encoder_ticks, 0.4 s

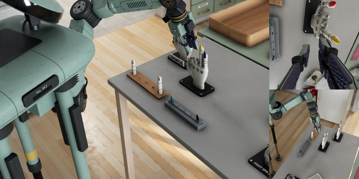R joints -32 114 67 104 76 92 -158, 681 -225 240, 29 -15 -94, 94 -15 32, 18. Torso joints 592. Base. Camera -509 -884 1034, 63 51 -59, 58 -81 -7
1680,3342,2816,3229,2913,3097,254,18,592,0,0,2048

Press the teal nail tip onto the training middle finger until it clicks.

1626,3297,2823,3414,2921,3062,209,15,592,0,0,2048
